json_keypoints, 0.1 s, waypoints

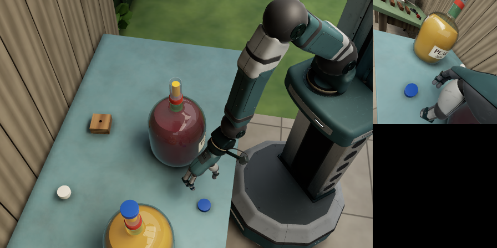R 511 37 91, -4 9 -100, 100 -8 -5, 64, tips 15 8 124, 23 86 125, 6 87 125. Base. Camera 822 515 1202, -27 -51 -81, -89 46 0
{"arm": {"points": [516.1, 27.2, 210.0, 469.1, 40.7, 92.6, 552.7, 34.3, 88.4], "thumb": [14.9, 7.7, 124.3], "index": [23.5, 86.3, 125.3], "middle": [6.4, 87.1, 125.1]}, "base": [0.0, 0.0, 0.000]}

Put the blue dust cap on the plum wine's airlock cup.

{"arm": {"points": [530.0, 47.3, 174.0, 487.6, 54.0, 54.4, 571.2, 53.9, 54.0], "thumb": [15.0, 7.8, 124.3], "index": [23.5, 86.9, 125.2], "middle": [6.5, 87.9, 125.0]}}
